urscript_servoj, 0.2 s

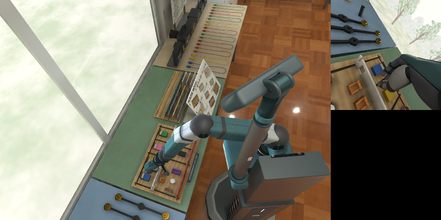R joints -86 63 90 -7 -6, 89 612 885, 6 -6 -100, -1 100 -6, 14, tips 15 32 125, 21 61 125, 4 61 125. Torso joints 797. Base. Camera -380 394 2203, 57 8 -82, -4 -99 -12
servoj([-1.5021, 1.1026, 1.5728, -0.1211, -0.0985])
rq_move(217)
set_thumb([0.015, 0.032, 0.125])
set_index([0.021, 0.061, 0.125])
set_middle([0.004, 0.061, 0.125])
set_torso([0.797])
set_base([0.000, 0.000, 0.0000])

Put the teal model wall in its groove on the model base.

servoj([-1.4996, 1.1031, 1.5726, -0.1216, -0.0998])
set_base([0.049, -0.001, -0.0487])
